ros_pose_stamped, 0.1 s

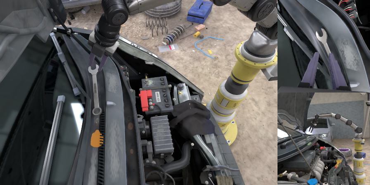R 696 114 1040, 49 -14 -86, -78 37 -50, 26. Camera 528 547 1458, 5 -57 -82, -99 8 -11
pose: {position: {x: 0.6961, y: 0.1143, z: 1.0396}, orientation: {x: -0.527, y: 0.808, z: -0.197, w: 0.174}}
gripper: {position: 0.0260}

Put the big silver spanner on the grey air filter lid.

pose: {position: {x: 0.6910, y: 0.1367, z: 1.0376}, orientation: {x: -0.464, y: 0.846, z: -0.170, w: 0.200}}
